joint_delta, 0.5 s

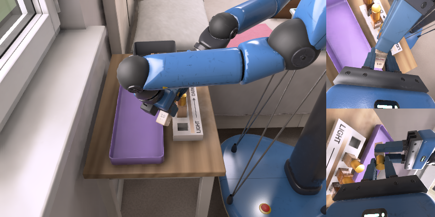R joints -43 -3 95 -10 -46 88, 460 101 137, 60 39 -69, 42 58 70, 25. L joints 1 19 68 26 -105 57, 478 127 108, -31 -44 -85, -82 57 0, 29. Torso joints 740. Base. Camera 486 693 626, 1 -74 -67, -100 1 -2

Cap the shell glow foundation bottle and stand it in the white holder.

R498510478496511505475 L500500501500499500471 B500500500
